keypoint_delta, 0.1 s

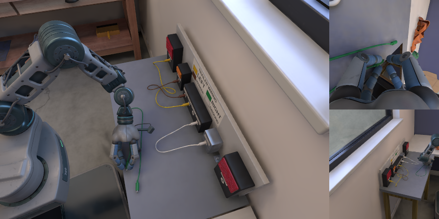R -146 730 221, 1 63 -78, -70 -55 -45, 23, tips 0 -20 157, 22 0 157, 0 21 157, -21 0 157. Base. Camera 1556, 0 84 54, 100 0 0

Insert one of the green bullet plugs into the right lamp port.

R500501502497498497503503501t500502500i498500500m500499500r501500500 B500500500
